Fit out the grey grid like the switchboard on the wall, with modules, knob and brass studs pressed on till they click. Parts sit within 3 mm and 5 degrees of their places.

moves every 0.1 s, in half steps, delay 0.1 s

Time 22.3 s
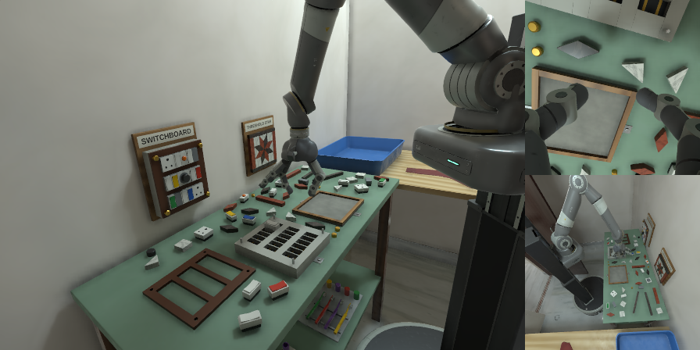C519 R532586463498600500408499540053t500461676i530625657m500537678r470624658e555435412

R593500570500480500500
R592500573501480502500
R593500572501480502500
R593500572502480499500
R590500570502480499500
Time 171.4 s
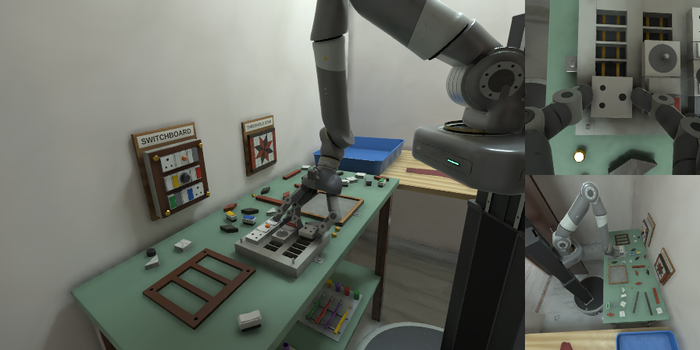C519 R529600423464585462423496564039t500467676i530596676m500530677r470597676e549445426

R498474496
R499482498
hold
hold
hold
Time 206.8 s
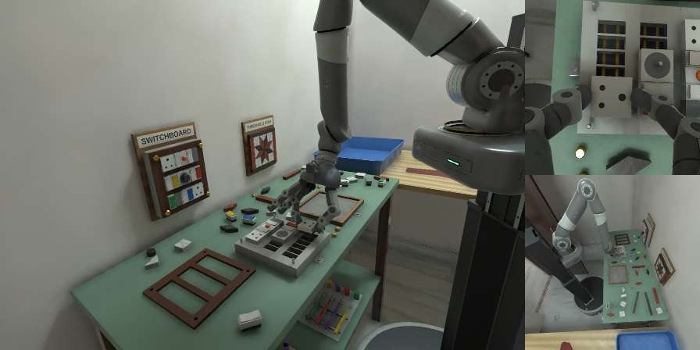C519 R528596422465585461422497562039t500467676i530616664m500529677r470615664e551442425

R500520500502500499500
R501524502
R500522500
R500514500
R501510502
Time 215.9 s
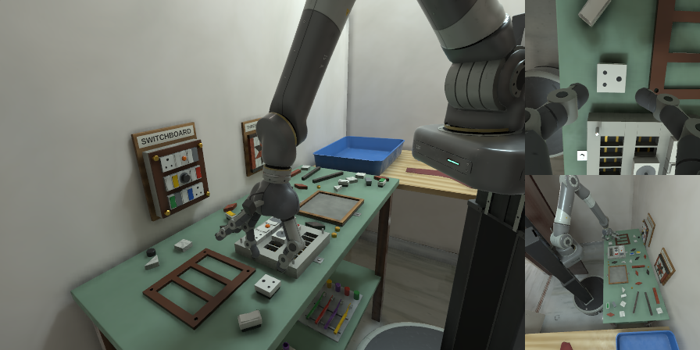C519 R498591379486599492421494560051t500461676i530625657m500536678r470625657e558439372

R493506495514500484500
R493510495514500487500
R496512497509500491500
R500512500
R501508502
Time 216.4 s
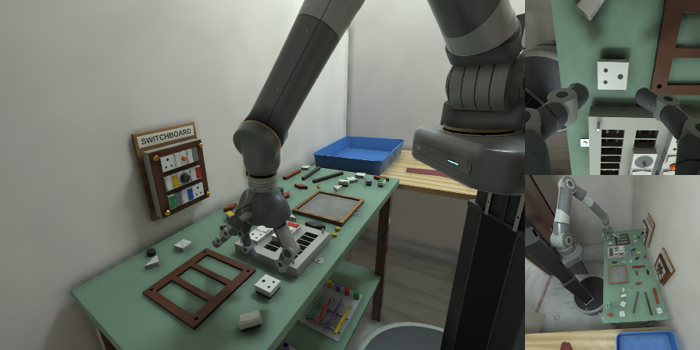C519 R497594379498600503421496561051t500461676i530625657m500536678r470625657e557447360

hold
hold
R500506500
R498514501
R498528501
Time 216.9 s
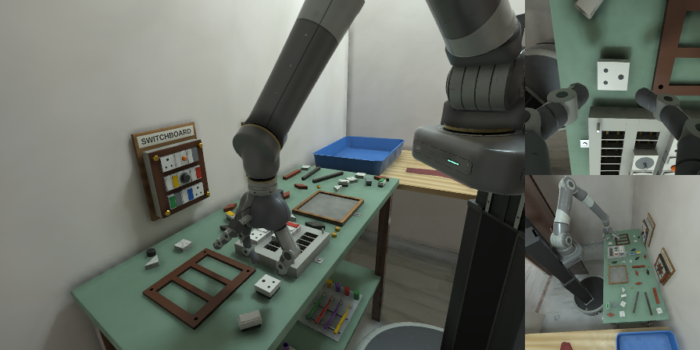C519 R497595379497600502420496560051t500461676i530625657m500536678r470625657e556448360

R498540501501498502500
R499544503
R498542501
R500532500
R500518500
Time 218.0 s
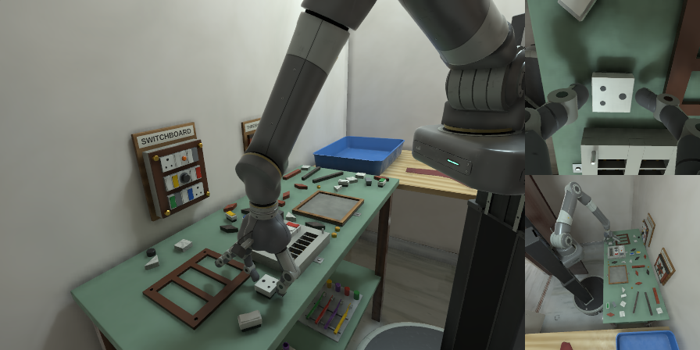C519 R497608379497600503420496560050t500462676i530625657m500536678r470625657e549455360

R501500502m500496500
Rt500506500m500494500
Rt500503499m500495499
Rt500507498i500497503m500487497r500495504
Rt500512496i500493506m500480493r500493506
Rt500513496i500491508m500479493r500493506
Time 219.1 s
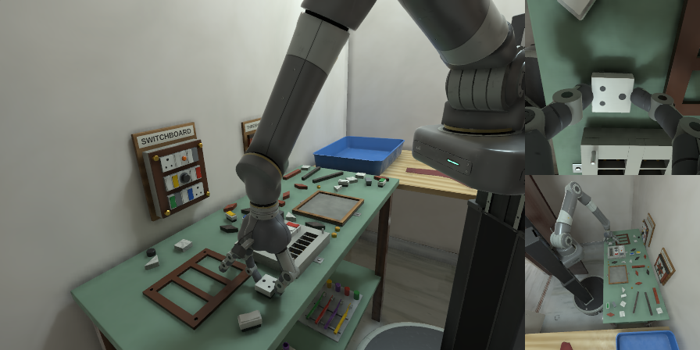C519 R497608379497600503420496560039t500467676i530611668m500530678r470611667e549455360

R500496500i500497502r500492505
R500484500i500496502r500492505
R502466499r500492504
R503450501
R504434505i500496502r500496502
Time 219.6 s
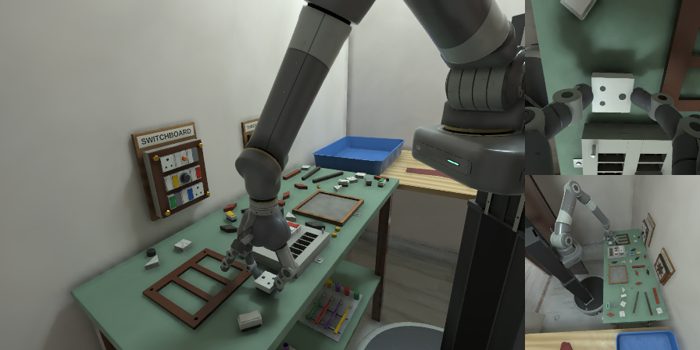C519 R497603379496600503420496560039t500467676i530604672m500530678r470599674e553450360

R512424514i500495502r500496501
R531434545
R553456576i500495502r500498501
R563478592499502498500i500495502
R566492594
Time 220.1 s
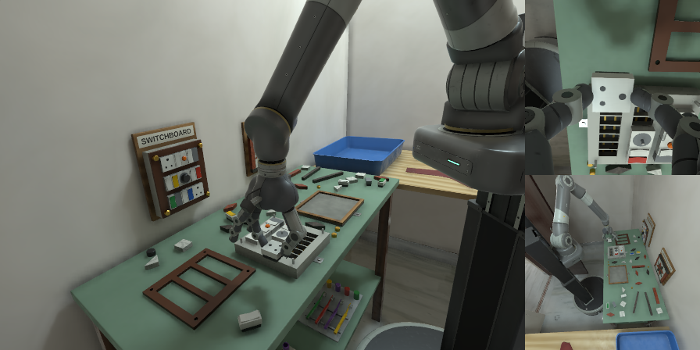C519 R506587391496600503420495560039t500467676i530598675m500530678r470595676e562436371

R569500595
R568502593500502500500
R562506585
R551512573502502499500
R535522549
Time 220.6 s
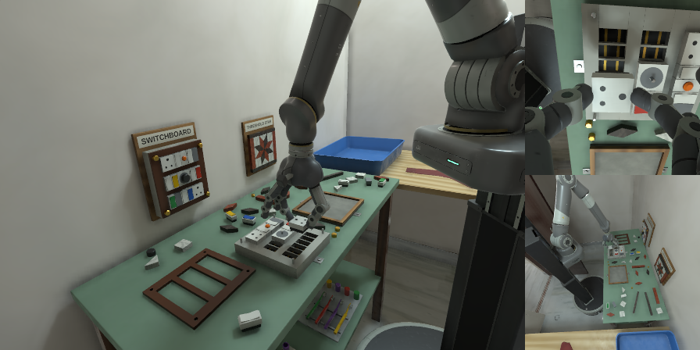C519 R523587416496600502421495561039t500467676i530595676m500530678r470595676e562430390

R521530530
R509528513
R502520504
R500510500
hold
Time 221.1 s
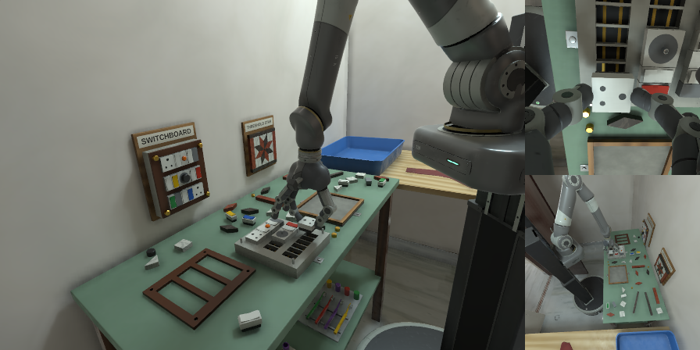C519 R528594422497600503421496561039t500467676i530595676m500530678r470595676e558433396

R500500500
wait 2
R500502500
R500506500
R500510500500498500500
R500516500
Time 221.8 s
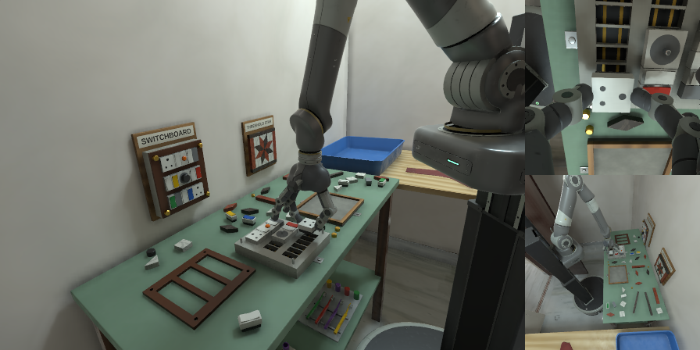C519 R527595422496600503421495561039t500467676i530595676m500530678r470595676e557434397

R500522500
R500524500
R500522500
R501518502
R500512500
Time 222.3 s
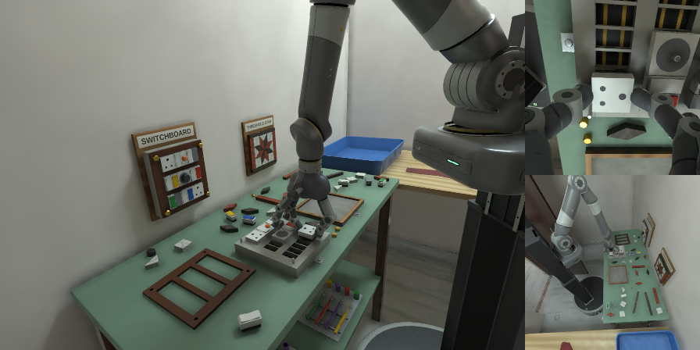C519 R527601422497600503421496561039t500467676i530595676m500530678r470595676e552437401

R500510500
R500508500
hold
hold
R500506500t500507499m500490498
R500504500t500499500m500499500
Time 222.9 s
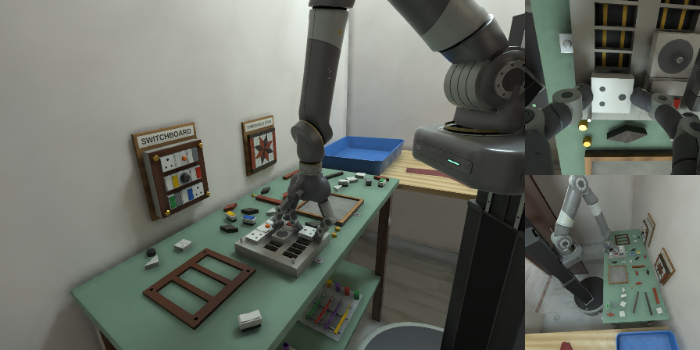C519 R528601422496600503421495561039t500467676i530595676m500529677r470595676e552437402

Rt500498500m500501500
R500502500t500497500m500503500
Rt500497500m500504501
R502500499
R502496499m500505501
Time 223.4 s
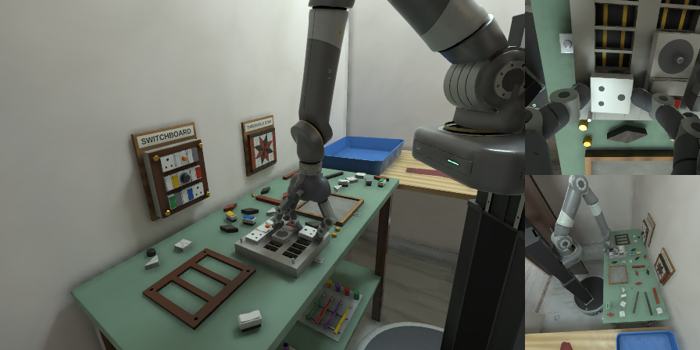C519 R528601422496600503421495561044t500463676i530595676m500530677r470595676e552437402

R500490500
R500480500m500504500
R500476500499500498500i500507497r500507497
R498482501496500495500i500516491m500501500r500517491
R495490504495500494500i500517491r500523486
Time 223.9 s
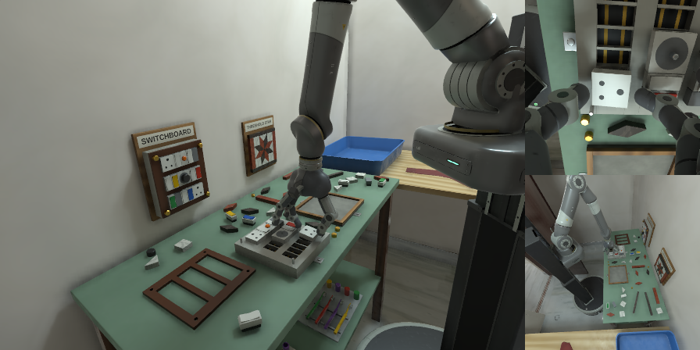C519 R528597421497600502421497561050t500462676i530598675m500535678r470598675e555435398

R495494504i500516490r500520486
R501498502499500498500i500514490r500513490
Ri500512491r500508493
Rr500505496
Rt500504500i500505496m500496500r500504497
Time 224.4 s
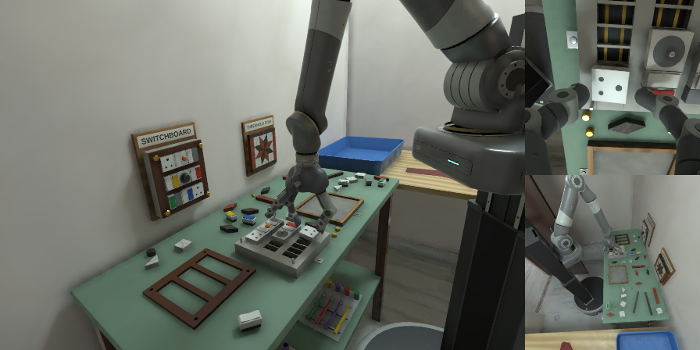C519 R527596422500600500421500561050t500462676i530622660m500535678r470622659e555435398

Rt500512500m500489500
R500502500t500512500m500489500
Rt500512500m500489500
R500502500t500505499m500494499r500499501
R500502500t500518494i500497503m500474490r500496503
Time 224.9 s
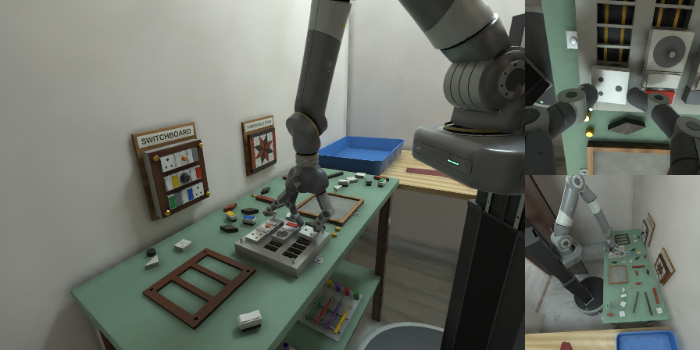C519 R527596422500600500421500561026t500474676i530625657m500523678r470625657e555435398

R500502500t500502500i500499500m500498500r500499500
R500502500t500516494i500498502m500479491r500498501
R500502500t500496502i500502498m500509505r500503498
R500502500t500496502
R500504500
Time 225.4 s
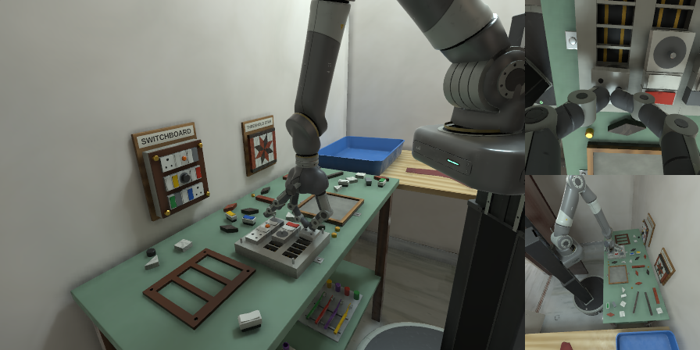C519 R527597422500600500421500561002t500484673i530624658m500510674r470624657e554436398

Ri500502498
R500502500
R500504500e495504494
R500508500m500501500e493506495
R500514500e489510505
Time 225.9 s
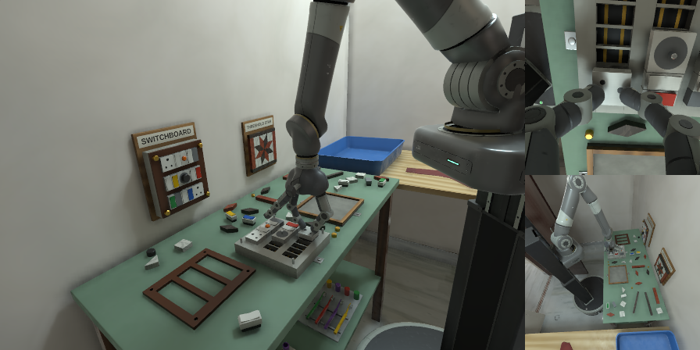C519 R527598422500600500421500561016t500479676i530622659m500518678r470625657e553436398

R500522500m500502501e485514514
R500528500
R500530500t500503499i500501498m500497499r500499501
R500532500t500508498i500498501m500487496r500496504
R500534500t500515495i500495504m500476490r500493506
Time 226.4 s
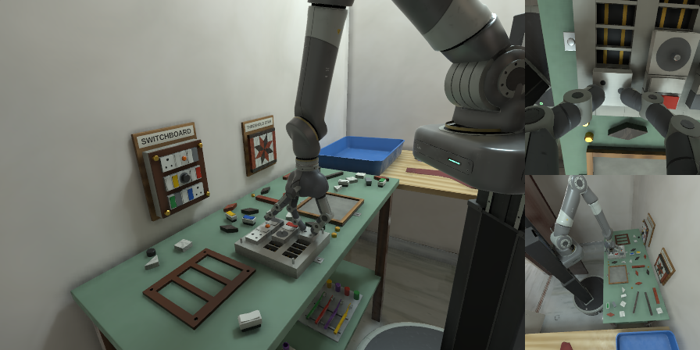C519 R528599422500600499421500561016t500480674i530621660m500519677r470625657e551438399

Rt500523491i500495504m500465482r500492507
Rt500522491i500496503m500471482r500492506
Rt500492506i500512490m500515506r500506495
Rt500490508m500516507
Rt500488508i500512489
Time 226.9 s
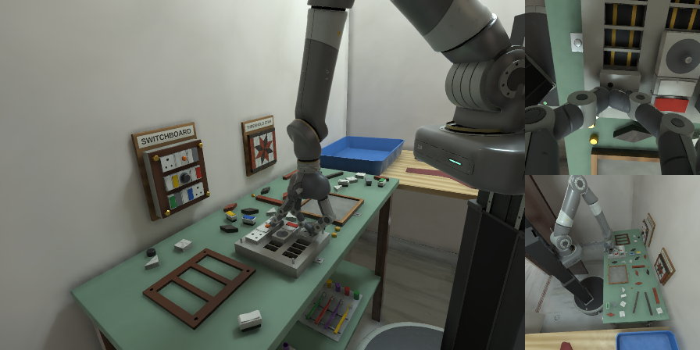C519 R529600421502600498421502561000t500485671i530616664m500507673r470619662e551438399

Rt500488508m500511505
Rt500488507m500511504
R496502502500500500500t500488507i500505496m500511504
Rt500487507i500505496m500512504
Rt500492504m500508503
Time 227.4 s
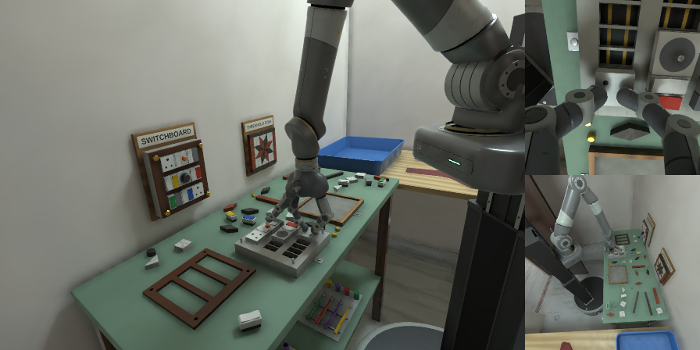C519 R528599422503600498421503561018t500476678i530621660m500517677r470624658e552438398

Rt500501499i500502498m500509504
Rt500505498m500509504
Rt500507497
R500502500t500497497m500518503
R499494503t500487498m500530502
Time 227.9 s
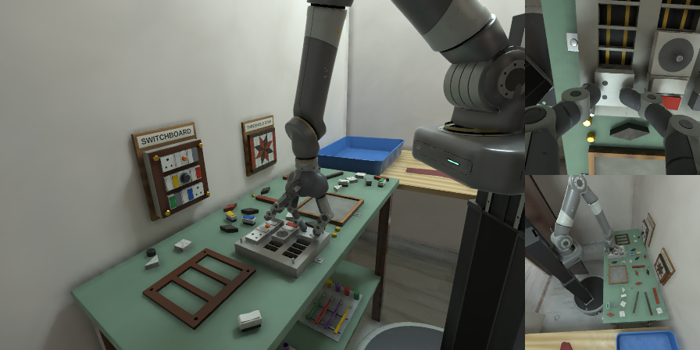C519 R528599422501600499421502561019t500476678i530624657m500518678r470624658e552437398

R495478504t500485499m500532501
R494460505m500517499
R480452514502498499500m500498499
R459456529505494497500m500490499
R432470547510492497500m500490499
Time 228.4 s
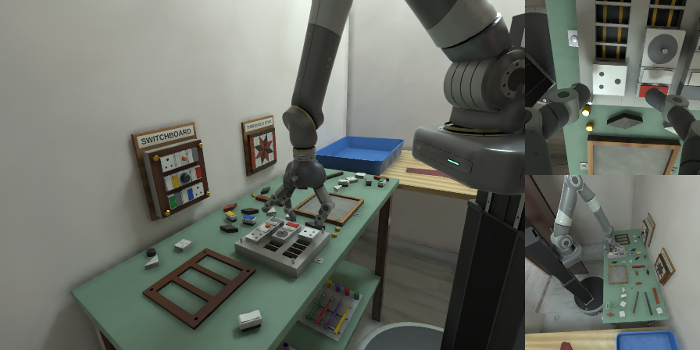C519 R524590424501600499420501560059t500462676i530625657m500544679r470624658e557433393

R415486559512490497500
R407496566512488497500
R408500567512488497500
R408502567514490497500
R409502565514490497500
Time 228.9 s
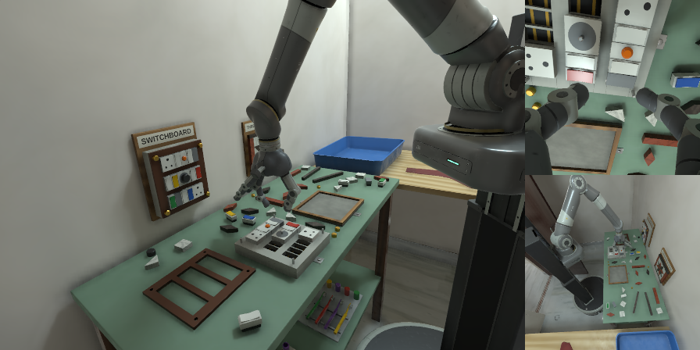C519 R501587442505599510414499552052t500462676i530625657m500537678r470624658e545446391

R415506559513488498500e455560504
R426512554510490497500e460558509
R448524539506494499500e465552510
R469534524505496502500
R488534512
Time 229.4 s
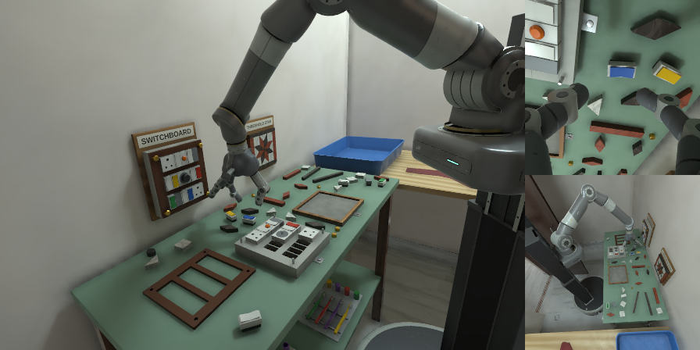C519 R482591456507598519410498544052t500462676i530625657m500537678r470624658e534461393

R497524504
R501512502
hold
hold
R500506500
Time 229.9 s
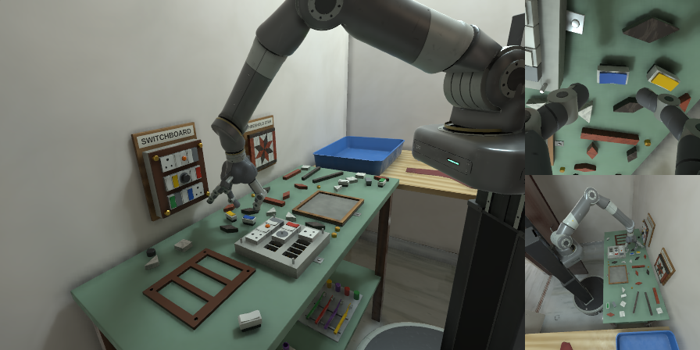C519 R481595457506598520410496544052t500462676i530624657m500537678r470624658e533463394

R501514502
R501526506500502500500
R500536509500504500500
R501542511
R504540509
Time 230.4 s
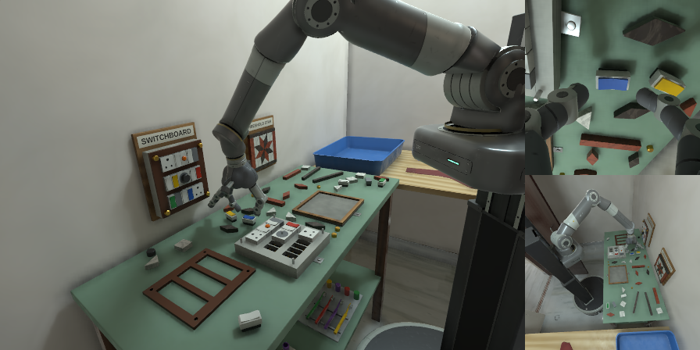C519 R481602458506598520411496545052t500462676i530624657m500537678r470624658e531469396

R503528505
R501518502
hold
R501502502
hold
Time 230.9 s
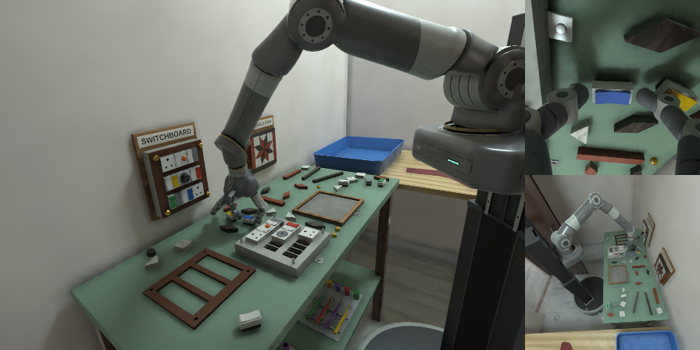C519 R481608459506598520411496545052t500462676i530624657m500537678r470624658e529471397

hold
Rt500505499m500496500
R501502502t500506499m500490500
Rt500506500
Rt500505500m500495500
R500502500t500502500m500497499
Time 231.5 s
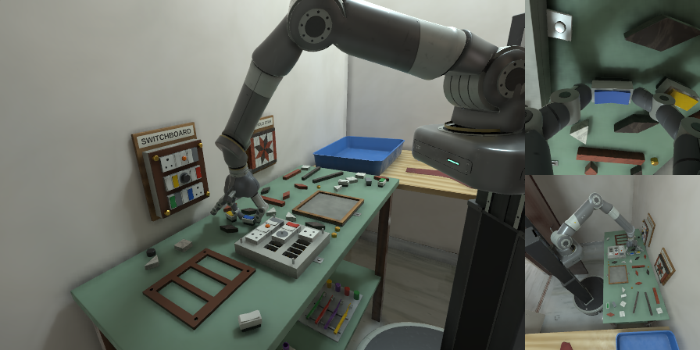C519 R481608460506598520411496545042t500466676i530624657m500531678r470624658e529471398

Rt500507498i500495504m500490497r500498502
R499496498t500511497i500493506m500482495r500494505
R499484498t500512496i500493506m500481494r500490508
R499466494t500513496i500492506m500480494r500491507
R504450489i500492506r500492506
R518438478i500492506r500492505
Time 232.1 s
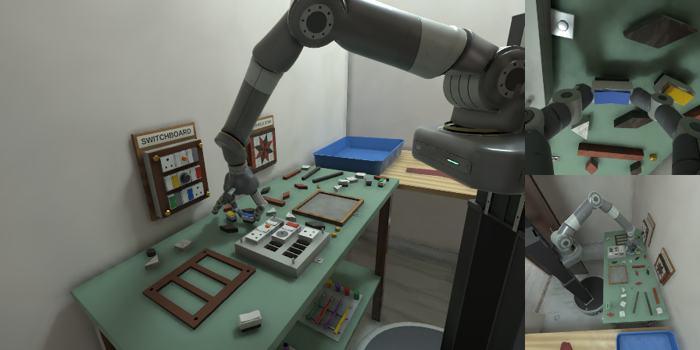C519 R481603459506598520411496545039t500467675i530615664m500530678r470614665e532466396

R538434464500502500500t500513497i500492505r500492505
R559438444499504498500i500492505r500492505
R574450428499506498500i500492505r500492505
R579470416499510498500i500492504r500493504
R582486408499512498500
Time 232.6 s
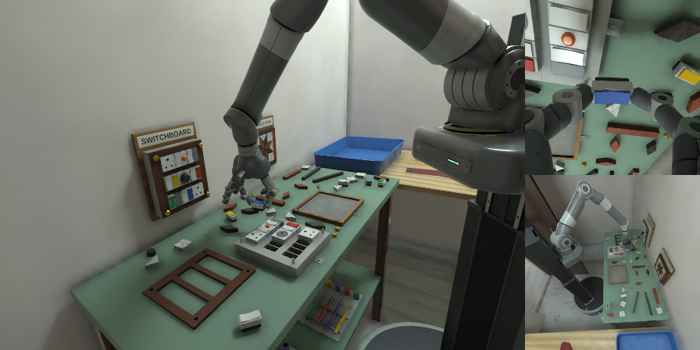C519 R496587445506598520413496549039t500467676i530604672m500530678r470603673e545448384

R581496407501512497500e551468431
R580500409501512497500i500495502r500498501e548476434
R573506417499512498500e542480446
R562512432499510498500
R542524450499506498500
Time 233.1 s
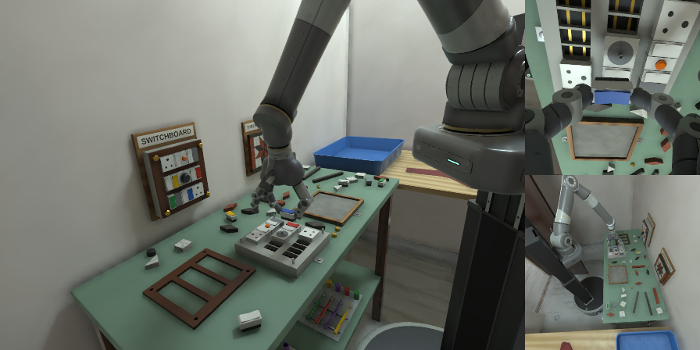C519 R517587421508598519419496558039t500467676i530596676m500530678r470599675e558440368

R527532469499504498500
R513530485
R503520496
R500510500
hold
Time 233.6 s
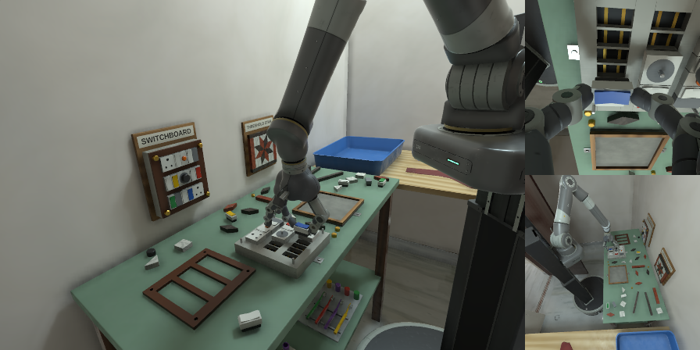C519 R522594414510598519420496560039t500467676i530595676m500530678r470599675e556443366

hold
hold
Ri500508496r500508496
hold
Ri500508496r500508495
Ri500508495r500507495
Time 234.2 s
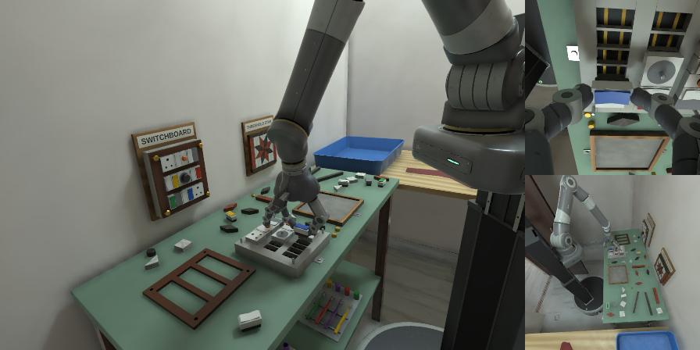C519 R522594414510598518420496560039t500467676i530602672m500530678r470606671e556443366

Ri500508495r500507495
Ri500508495r500508495
Ri500508495r500507495
Ri500508495r500507495
hold
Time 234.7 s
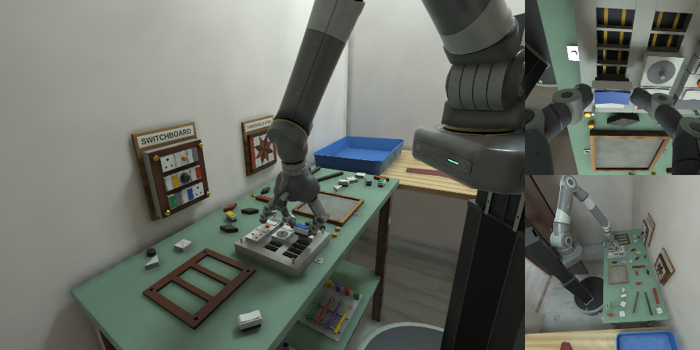C519 R522594414509598518420496560039t500467676i530614665m500530678r470615665e556443366

hold
R500502500
R498506501
R499512503
R501516502
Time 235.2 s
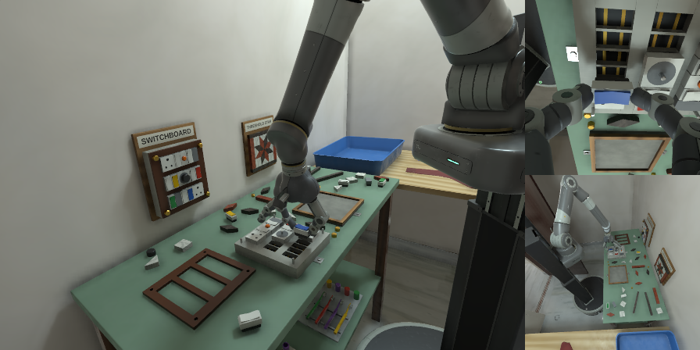C519 R522595415510598518420497560039t500467676i530617663m500530678r470619662e555444366

R500520500
R500524500
R500522500
R500518500
R500512500
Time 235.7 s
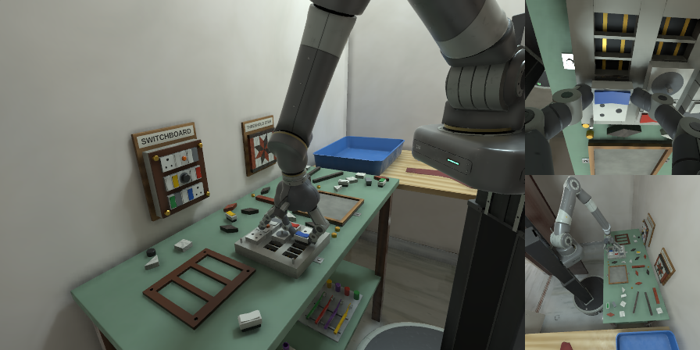C519 R522601415510598518420496560039t500467676i530617663m500530678r470619662e551448367

R500508500
R500508500
hold
hold
Ri500507494m500486497r500503498
Rt500510498i500505496m500490498r500502498
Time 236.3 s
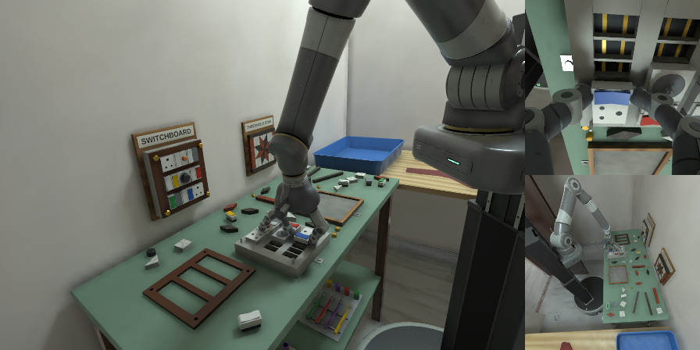C519 R522601415509598519420496560039t500467676i530617663m500529677r470619662e551448367

R500504500t500503499i500501499m500496499r500501500
R500502500t500499500i500496503m500501500r500499501
Rt500498500m500502500
R500500500t500497500m500503500
Rt500497500i500499501m500504501
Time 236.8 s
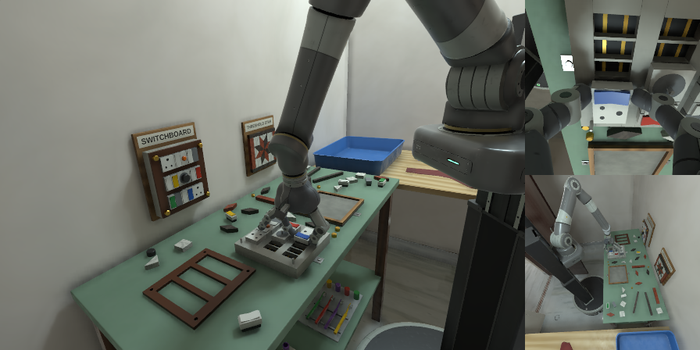C519 R522601415509598519420496560042t500465676i530618662m500530677r470619662e551448367

R502498499
R502494499m500504501
R500490500m500504500
R500480500m500502500
R500472500496500502500i500503498m500501500r500503498
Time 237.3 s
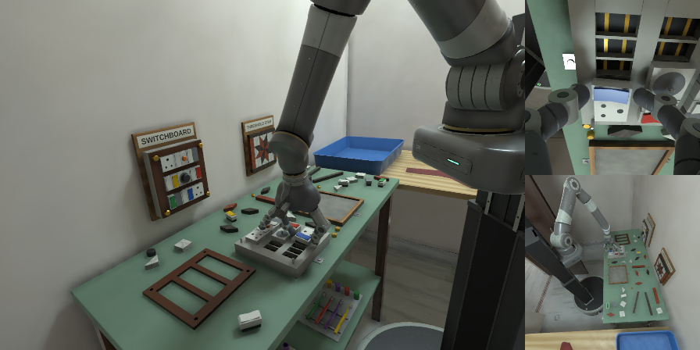C519 R522599414509598518420496560049t500463676i530617663m500535678r470619662e553446367

R502478504484500508500i500505496r500504496e510464553
R502486508473502513500i500506495r500504496e502458590
R500492509475502512500r500505496e502466590
R500496504484500508500i500503497r500503497e502478568
R500498500491500504500
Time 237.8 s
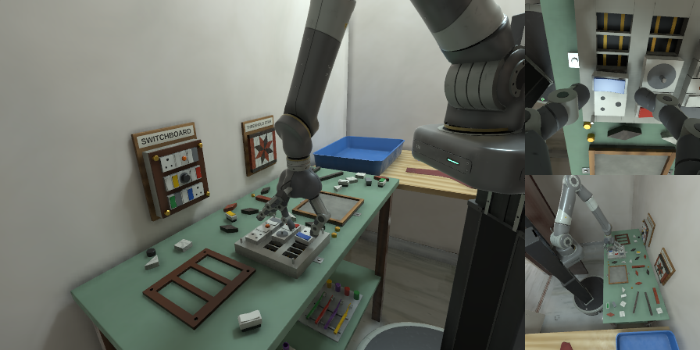C519 R522595415501600502421500561049t500463676i530623658m500535678r470620661e554437385

Rr500505496
Rr500503497
Rr500506495
Rt500504500m500496500
Rt500512500m500488500
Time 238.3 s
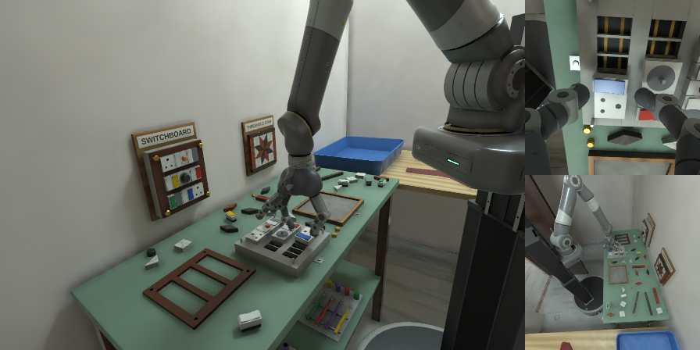C519 R522595415500600500421500561049t500463676i530624657m500535678r470620661e555437387

R500502500r500503497
R500504500t500512500m500488500
Rt500505500m500497500
R500502500t500511497i500497503m500484495r500500499
Rt500503500i500501500m500497500r500503497
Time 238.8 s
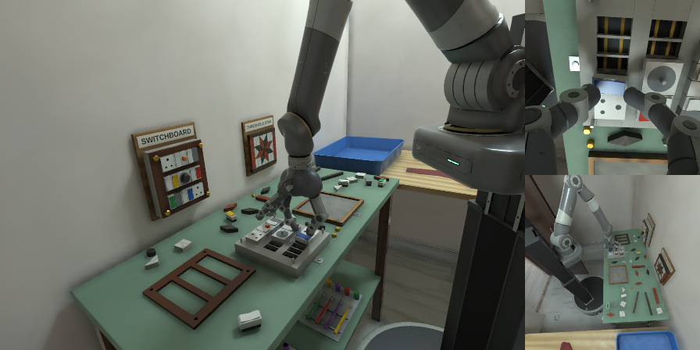C519 R522595415500600500421500561023t500476676i530624657m500522678r470622660e554437387

R500502500t500504501m500497501
R500502500t500510497i500498501m500487495r500503497
R500502500t500526488i500495504m500463479r500499500
R500502500t500505498i500501499m500493497r500504497
R500502500t500494503m500512506r500505496
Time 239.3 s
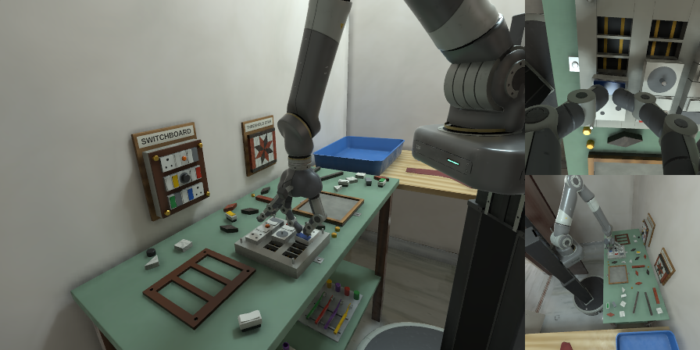C519 R522596415500600500421500561000t500487673i530618663m500505672r470617663e554437387

R500502500t500493503i500509492m500513506r500505495
R501504502i500505496r500505496
R501508502i500505496r500503497
R500514500t500499501i500502498
R502522499
